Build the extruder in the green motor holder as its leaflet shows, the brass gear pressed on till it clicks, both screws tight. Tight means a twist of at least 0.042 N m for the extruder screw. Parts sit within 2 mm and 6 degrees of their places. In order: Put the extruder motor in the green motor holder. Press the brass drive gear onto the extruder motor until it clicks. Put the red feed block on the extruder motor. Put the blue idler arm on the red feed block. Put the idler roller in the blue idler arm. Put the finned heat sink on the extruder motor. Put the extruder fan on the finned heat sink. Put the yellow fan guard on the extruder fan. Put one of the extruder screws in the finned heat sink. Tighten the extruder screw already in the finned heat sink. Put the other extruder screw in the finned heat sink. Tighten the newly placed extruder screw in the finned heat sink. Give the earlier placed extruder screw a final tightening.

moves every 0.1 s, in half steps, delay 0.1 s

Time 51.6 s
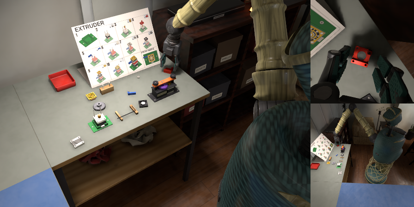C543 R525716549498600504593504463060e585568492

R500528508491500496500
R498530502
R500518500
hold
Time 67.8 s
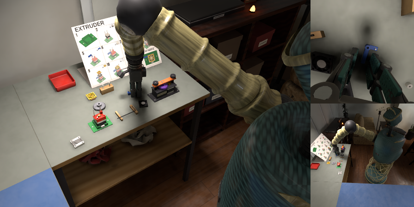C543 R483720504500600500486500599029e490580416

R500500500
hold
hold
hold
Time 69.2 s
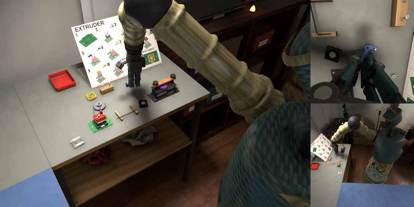C543 R481705502497600503473497596007e496571409

R471484469517442511500
R471484467519440510500
R466484466520440510500
R466484466520438510500
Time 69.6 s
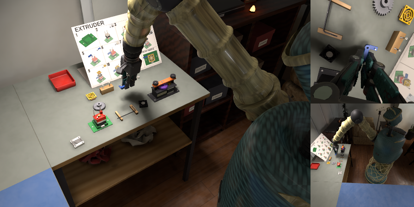C543 R474702495486598512436482575007e507560409

R468484466522438508500
R468484466523438503500
R466484464522438499500
R466486462520436496500
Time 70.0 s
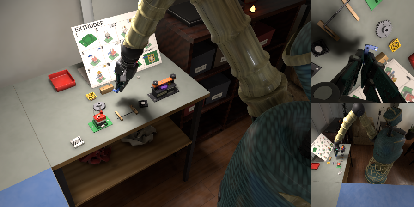C543 R467699488475595519411470534007e520550415

R466486462519436494500
R466486462519436492500
R465486460518436490500
R465486460518436488500
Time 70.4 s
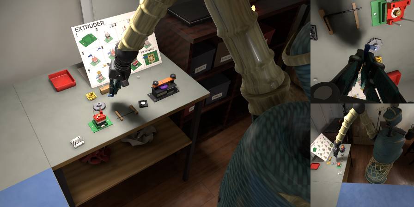C543 R460696480471594519405474483007e527546418

R466486462516436490500
R466486462516436490500
R466486462518436490500
R465486460518436488500
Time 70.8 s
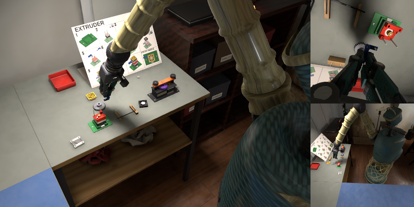C543 R452693472469594517423486437007e528545417

R465486460516436487500e498500492
R468486462513436483500
R469488461510436481500
R470488463508438478500
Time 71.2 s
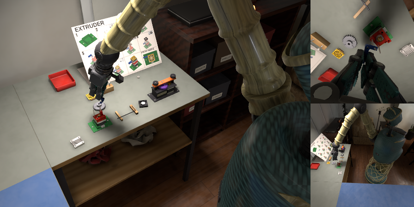C543 R445690464473595513461501408007e528545415

R470488463505440476500
R470488465503440477500
R470488465501438477500
R470490465499440478500
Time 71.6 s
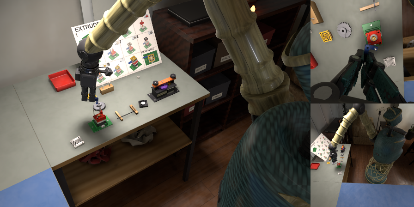C543 R438687456485599507508508401007e525547417

R473494467498444480500
R476512472494452483500
R481532479495462487500e465532530
R489542488496476493500
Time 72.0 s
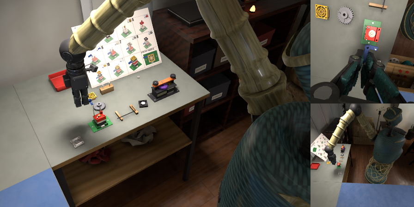C543 R432689450500600501549501413007e519553426

R496540491
R499522496
R500506500500500502500
hold
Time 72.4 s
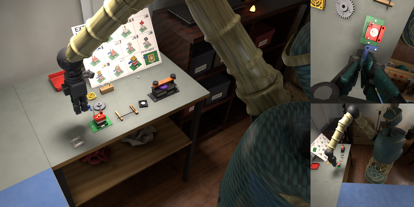C543 R431695449501600500553500415007e516556428

hold
R514506509498500498500
R524514517496498499500
R517516513
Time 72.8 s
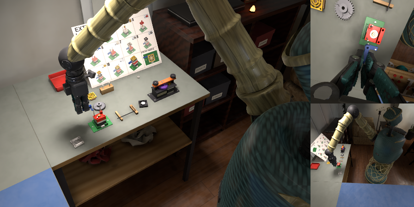C543 R433696450501600499553498415007e516556429

R505512503498500500500
R499510496
R499512496
hold
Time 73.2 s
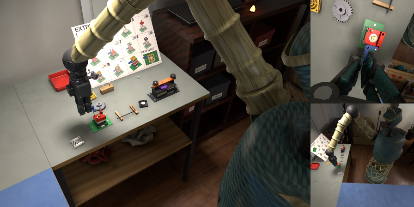C543 R435699451501600497554497416007e517557432

hold
hold
R500514498
R500530500
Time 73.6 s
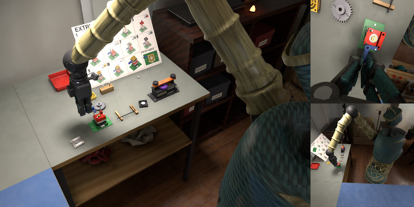C543 R435700451501600497554497416007e516558432

R500538500
R500534500
R502528500
R502520500
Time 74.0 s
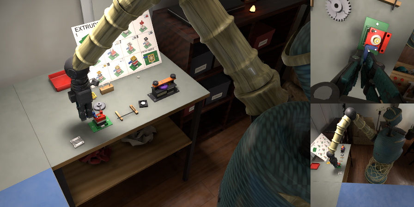C543 R435708451501600497554497416007e512562434

R500510500
hold
hold
R500502500
R500500500500500500514
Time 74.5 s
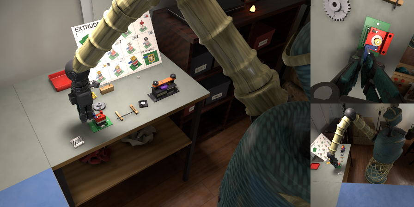C543 R435709451501600498554497416007e511562433

hold
hold
hold
hold
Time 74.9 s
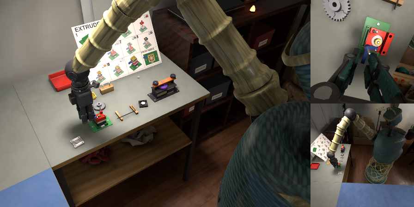C543 R435709451501600498554497416021e511562433

hold
R500476500
R500454500
R502436500500500502500
R505432505501498504500
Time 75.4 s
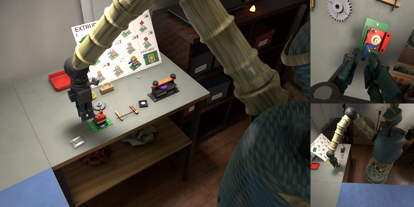C543 R435703451501600498554498416021e516558432

R511444522506496511500
R523466540512492518509
R531492553515490523500
R536510564518488527500
